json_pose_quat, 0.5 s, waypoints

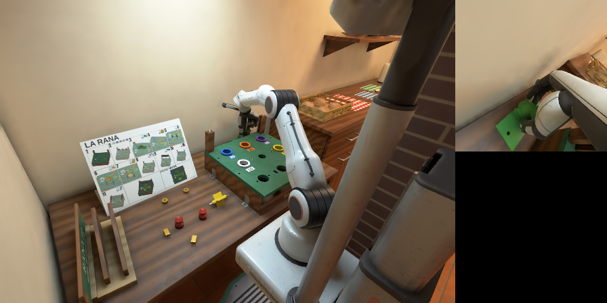R 766 -389 66, 0 0 -100, 46 -89 0, 54, tips 21 27 177, 34 106 178, 9 97 178, -14 59 81, -31 59 73. Base. Camera -142 527 705, 64 -56 -52, -63 -77 5
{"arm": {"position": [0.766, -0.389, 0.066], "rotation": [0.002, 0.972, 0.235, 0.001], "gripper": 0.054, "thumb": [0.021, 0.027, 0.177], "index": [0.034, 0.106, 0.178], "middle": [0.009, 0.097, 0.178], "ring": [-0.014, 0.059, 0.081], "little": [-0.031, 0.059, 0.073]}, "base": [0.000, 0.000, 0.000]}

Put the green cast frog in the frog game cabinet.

{"arm": {"position": [0.744, -0.378, 0.185], "rotation": [0.000, 0.973, 0.231, -0.001], "gripper": 0.039, "thumb": [0.024, 0.060, 0.169], "index": [0.032, 0.089, 0.175], "middle": [0.009, 0.080, 0.172], "ring": [-0.014, 0.060, 0.079], "little": [-0.030, 0.059, 0.073]}}
